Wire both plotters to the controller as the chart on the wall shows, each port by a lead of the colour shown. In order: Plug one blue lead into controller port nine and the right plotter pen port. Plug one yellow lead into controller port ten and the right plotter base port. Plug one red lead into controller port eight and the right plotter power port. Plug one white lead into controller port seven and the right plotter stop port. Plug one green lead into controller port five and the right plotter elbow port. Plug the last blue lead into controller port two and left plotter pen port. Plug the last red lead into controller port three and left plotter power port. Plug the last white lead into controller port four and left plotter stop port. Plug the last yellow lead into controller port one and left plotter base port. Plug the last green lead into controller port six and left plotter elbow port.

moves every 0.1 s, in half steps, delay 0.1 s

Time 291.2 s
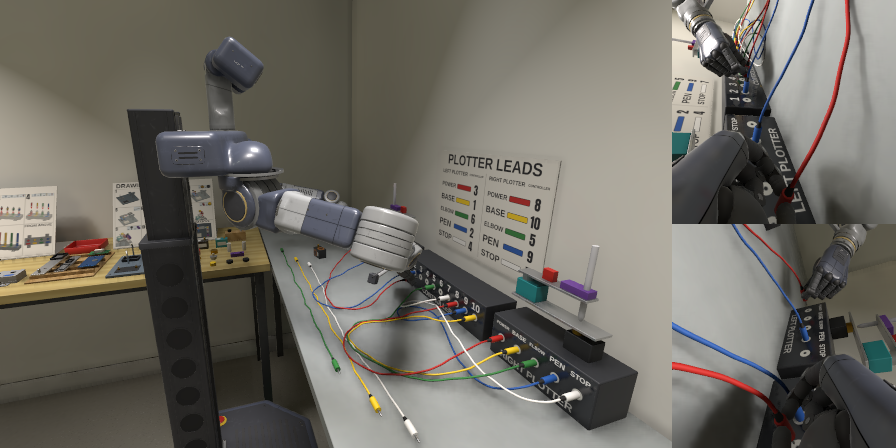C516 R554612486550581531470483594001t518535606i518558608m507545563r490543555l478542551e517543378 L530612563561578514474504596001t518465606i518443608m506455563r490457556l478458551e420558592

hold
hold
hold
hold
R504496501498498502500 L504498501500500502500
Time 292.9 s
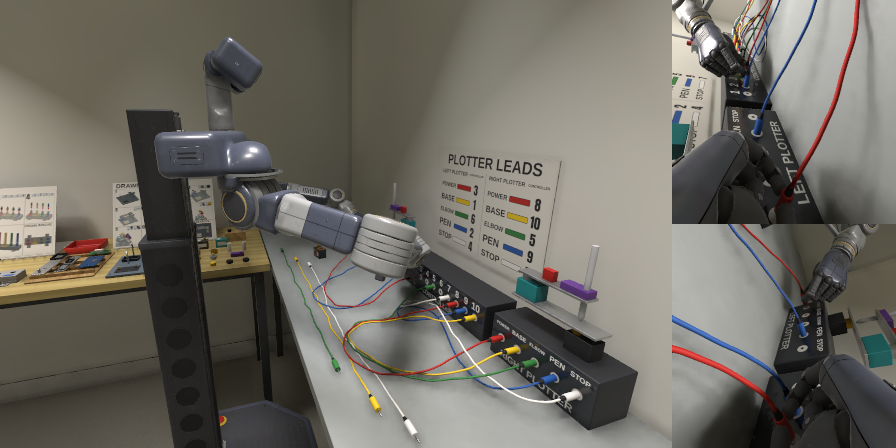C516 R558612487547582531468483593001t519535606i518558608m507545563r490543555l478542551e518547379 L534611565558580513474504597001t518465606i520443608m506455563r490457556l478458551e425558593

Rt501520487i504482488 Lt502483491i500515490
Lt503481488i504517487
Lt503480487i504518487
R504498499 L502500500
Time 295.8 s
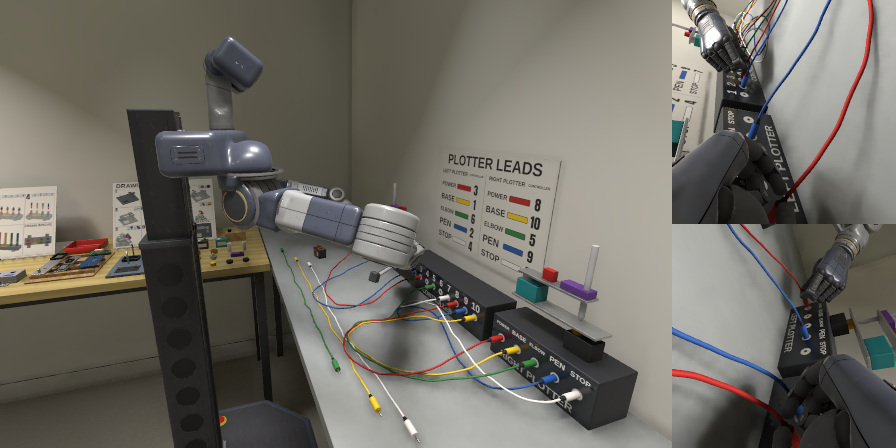C516 R555612486548582530471482594000t517536606i518558608m507543574r490540566l479539560e518543379 L531612563550586512470504595000t517464606i518442608m506456574r490460566l479461560e425554594

Rt501497500i501495500 Lt500499500i500505500
Rt501501498i501496498 Lt501499498i501504498l500500499
Rt501511494i502490493m500500498r500500498l500501498 Lt501490494i502511493m500500498r500500497l500500498
Rt502519489i503484488m500500497r500500497l501500497 Lt503482488i504518487m500500497l501500497
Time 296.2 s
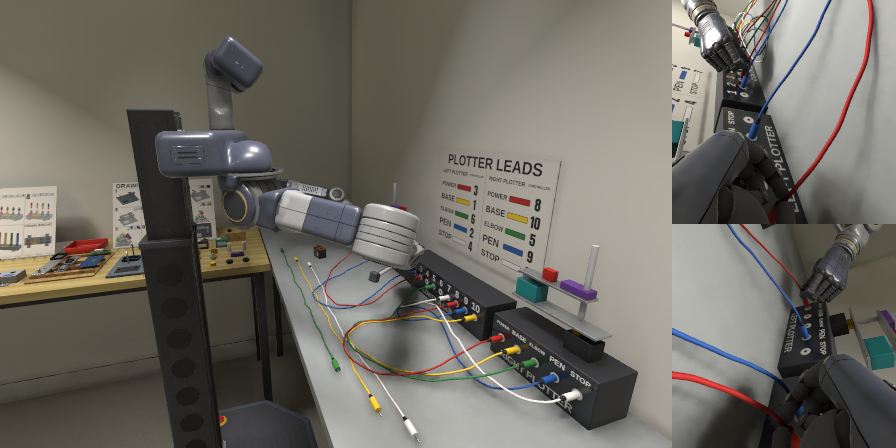C516 R555612486548582530471482594000t518535606i519553608m507543574r490540566l479539560e518543379 L531612563550586512470504595000t517464607i519446609m506456574r490460566l479461560e425554594

Rt503520488i503483487m500500497l501500497 L498498498t503480487i504519486m500500497r500500497
Rt502517489i501484489m500500497r500500497l501500497 Lt502484491i502515490m500500497r500500497l501499497
R504498499t502513493i502488493m500500497r500500497 L502496500t502488494i502511493m500500497r500500497
R510496500t501508496i501492496m500500497l500500498 L509496502t501491496i502508495m500500497r500500497l500500498
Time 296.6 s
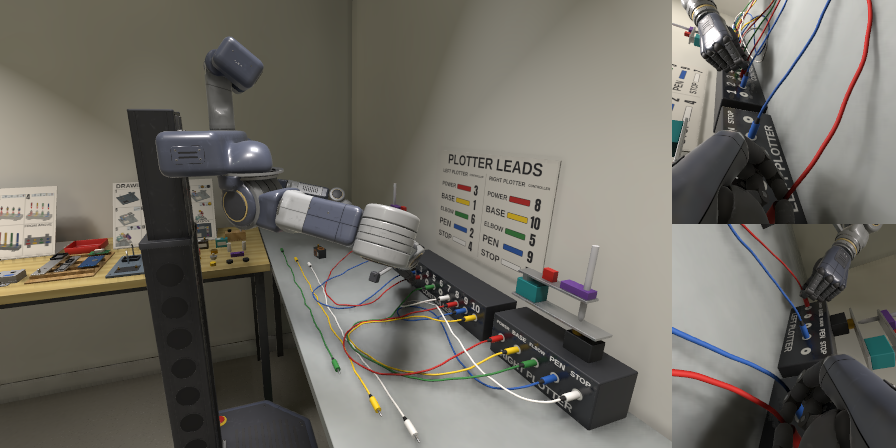C516 R555613486548583530471483594000t518538605i520552607m507543571r490540563l479539556e518543379 L531612563550586512470504595000t517463605i519448607m507456570r490460563l479460557e425554594

R516496501t501509496m500500497r500500497l500500498 L513496506t501489495i502509494m500500497r500500497l500500498
R523498502t501512494i502489493m500500497l500500498 L518496507t502487494i503511493m500500497l500500498
R527500503t501514493i501487492m500500497r500501497l500501498 L522498510t502485492i503513491m500500497r500499497l500499498e518496500
R533500504t502516492i502486491m500500497l500501498 L527500513t502484491i503515490m500500497l500499498
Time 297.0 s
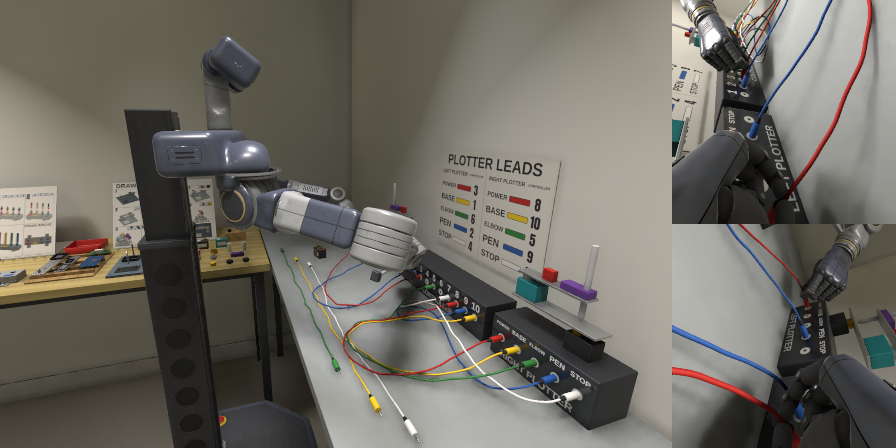C516 R556612486547583530471483594000t518537605i521552607m507543567r490540560l479539554e518545379 L531612564550586512470504595000t518463605i519448607m507456567r490460559l479460554e427554593

R537500503t502517490i503484489r500501498 L529498515t502482490i504517488l500499498
R537498501t502519489i503483488m500501498r500501499l500501499 L525498513t502480489i504518487m500499498r500499499
Rr500501499 L525496513l500499499
Rm500501499l500501499 Lr500498499
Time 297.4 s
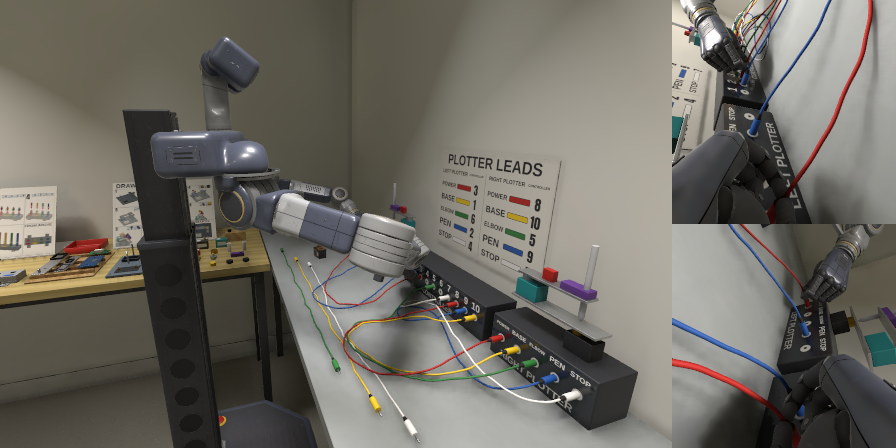C516 R557613487546583531470483594000t519538604i519552606m507544564r490541557l478540552e518547380 L533613564549586511471504596000t519462604i519448607m507456563r490459557l478459551e429554593

Rr499501499l500501499
hold
R531496500i503483489 L523496512t502481489r499499500
R518498500500502498500t500512494i502489493m500500502r500500502l500499501 L513498506502498500500t500487494i502512492m500501502r499501502l500501501
R504498499500500500500t499501500i500502499m500499506r500499506l501498505e497500496 L502498500500500500500t499499501i500499498m500501506r500501503l501502505
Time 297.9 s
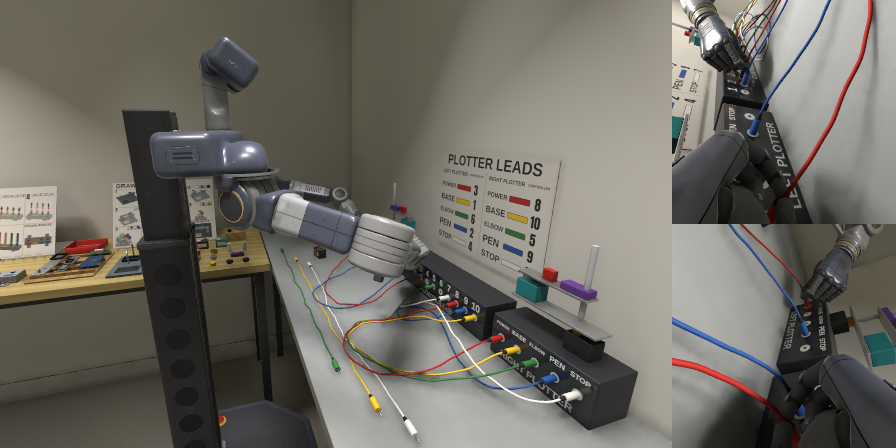C516 R557613487547583531470483594000t519538604i520552606m507545563r490542556l478542551e518547380 L533612564550586512471504596000t519462604i519448607m507455563r490457556l478458551e429554593

R502496498t498492504i498511502m500499510l500499506 L500496498t499508503i498489501m500502508r500502508
R499492496500500500500t498491502i498512501m500499509l501498507 L498490498t499510503i498488500m500501508r500501505
R488478492t499490502i498512501r501498504 L487478496t498510503i498489501m500500503l500500502
R475464487t500496500i499507501 L474464493t499504500i499496500m500500502r500500502l500500502
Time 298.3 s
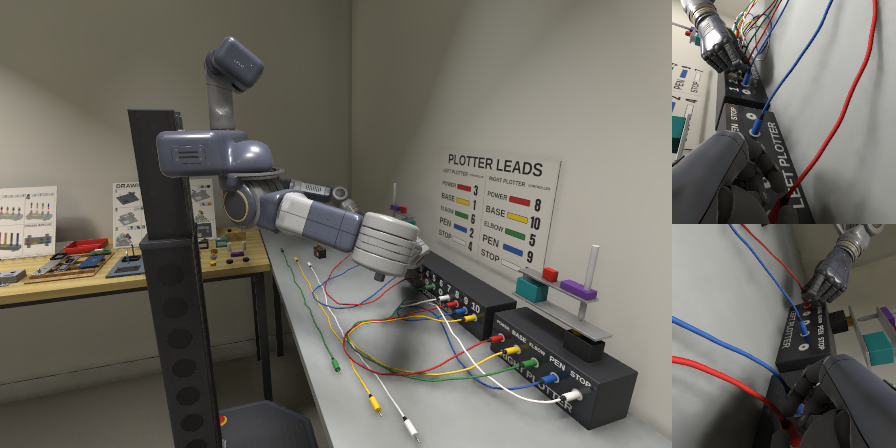C516 R558612487547583530470483594005t518532606i518561607m507543572r490541562l478540557e518546379 L533612564550586511471504596005t518468607i518439607m507457571r490459563l479460556e428553594

R464450481i500501500r500499503 L459450488t500500499m499500502e469460508
R456448474t500501500i500498500 L453446487502500500500i500501500r500500502l500500502e463454507
R464462464507504503500r500501501 L463464489508496498500t500499499r500500502e470460504
R477480454511510506500r500501501 L480486490513490495500m500499501e480466502
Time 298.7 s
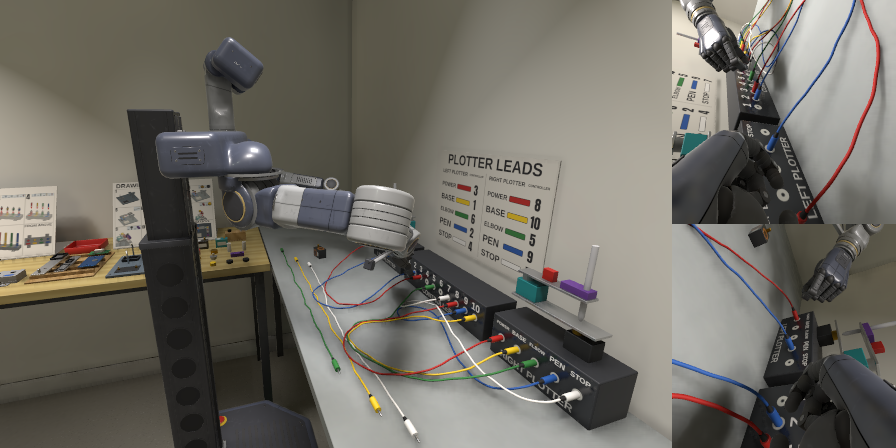C516 R549601482547583531470482594011t518529606i517566607m507543574r490539565l479539559e515534374 L524601562550586513471503596010t518471607i517435608m506457574r490459565l478460558e420546595

R487490445513514506500 L488494490517488495500r500501501l501501501e492456502
R490492441513516504500 L488494490518486497500e502438502
R494494438513520502500 L484494491516484499500e510420500
R498496435512522500500 L482496491514482499500e521414494
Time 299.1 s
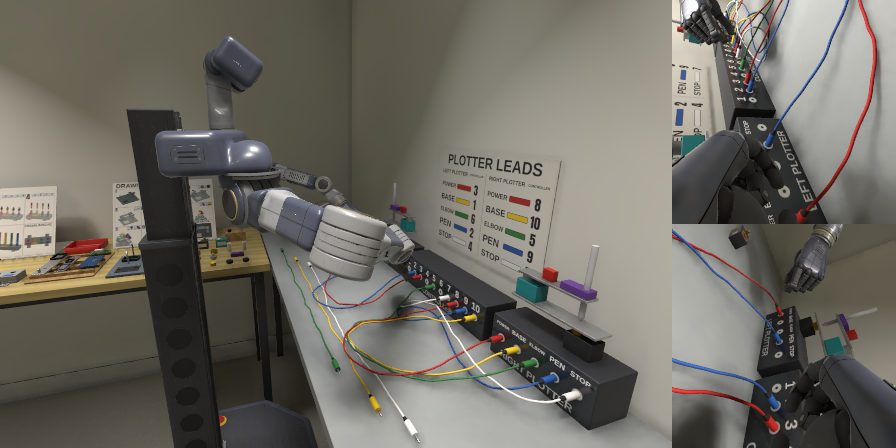C516 R547599469548581534482472594010t518529606i517565607m507543574r490540566l479539559e502539361 L521600561550582529461492592010t517471606i517435608m506456574r490460566l479461559e418535595

R501498435512524498500 L484496489512480500500e527424491
R505500434509528496500 L483496487511478502500
R506498436507530493500 L481496487509476504500
R506500436504530491500 L482498491507476507500
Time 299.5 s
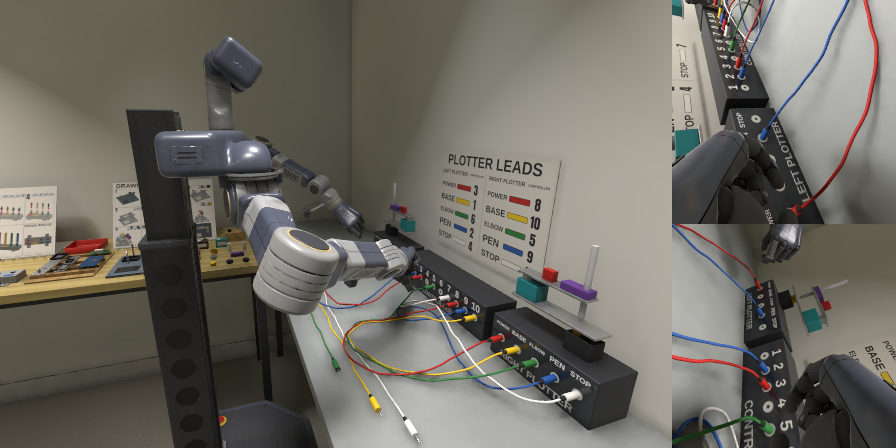C516 R548599455557577530500464593010t518529606i518565607m507543574r490540566l479539559e485545352 L517599559543579544448483583010t517471606i517435608m506456574r490460566l479461559e422519594

R504500436504532489500 L484498493505474507500
R504500438502532489500 L484500491504472507500
R506500438500532490500e491446494 L484502491502472508500
R506500438498534488500e498448498 L484504491500472508500
